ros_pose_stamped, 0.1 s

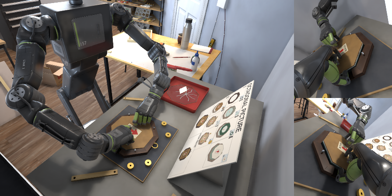R 529 -183 26, -3 26 -96, -11 96 27, 26, tips 17 19 106, 16 75 108, 7 44 74, -10 40 66, -21 39 59. L 509 -58 26, 4 -24 -97, -17 95 -24, 28, tips 17 -17 107, 16 -76 108, 6 -44 74, -10 -40 66, -22 -39 60. Base. Camera 879 -453 632, -50 59 -64, 74 67 4
right_pose: {position: {x: 0.5289, y: -0.1826, z: 0.0264}, orientation: {x: 0.054, y: -0.989, z: -0.134, w: 0.009}}
right_gripper: {position: 0.0256}
right_thumb: {thumb_x: 0.0171, thumb_y: 0.0188, thumb_z: 0.1063}
right_index: {index_x: 0.0163, index_y: 0.0751, index_z: 0.1076}
right_middle: {middle_x: 0.0066, middle_y: 0.0436, middle_z: 0.0739}
right_ring: {ring_x: -0.0099, ring_y: 0.0399, ring_z: 0.0656}
right_little: {little_x: -0.0213, little_y: 0.0395, little_z: 0.0591}
left_pose: {position: {x: 0.5090, y: -0.0577, z: 0.0260}, orientation: {x: -0.089, y: 0.988, z: -0.123, w: 0.011}}
left_gripper: {position: 0.0275}
left_thumb: {thumb_x: 0.0172, thumb_y: -0.0172, thumb_z: 0.1066}
left_index: {index_x: 0.0163, index_y: -0.0759, index_z: 0.1078}
left_middle: {middle_x: 0.0063, middle_y: -0.0436, middle_z: 0.0742}
left_ring: {ring_x: -0.0103, ring_y: -0.0404, ring_z: 0.0661}
left_little: {little_x: -0.0217, little_y: -0.0388, little_z: 0.0596}
base: {forward: 0.0000, left: 0.0000, turn_left: 0.000}

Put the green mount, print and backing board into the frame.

right_pose: {position: {x: 0.5292, y: -0.1800, z: 0.0251}, orientation: {x: 0.055, y: -0.989, z: -0.135, w: 0.009}}
right_gripper: {position: 0.0232}
right_thumb: {thumb_x: 0.0170, thumb_y: 0.0213, thumb_z: 0.1054}
right_index: {index_x: 0.0159, index_y: 0.0757, index_z: 0.1073}
right_middle: {middle_x: 0.0066, middle_y: 0.0437, middle_z: 0.0740}
right_ring: {ring_x: -0.0100, ring_y: 0.0398, ring_z: 0.0656}
right_little: {little_x: -0.0210, little_y: 0.0395, little_z: 0.0591}
left_pose: {position: {x: 0.5100, y: -0.0586, z: 0.0259}, orientation: {x: -0.089, y: 0.988, z: -0.125, w: 0.011}}
left_gripper: {position: 0.0255}
left_thumb: {thumb_x: 0.0167, thumb_y: -0.0187, thumb_z: 0.1058}
left_index: {index_x: 0.0163, index_y: -0.0761, index_z: 0.1078}
left_middle: {middle_x: 0.0063, middle_y: -0.0436, middle_z: 0.0743}
left_ring: {ring_x: -0.0104, ring_y: -0.0403, ring_z: 0.0657}
left_little: {little_x: -0.0212, little_y: -0.0393, little_z: 0.0593}
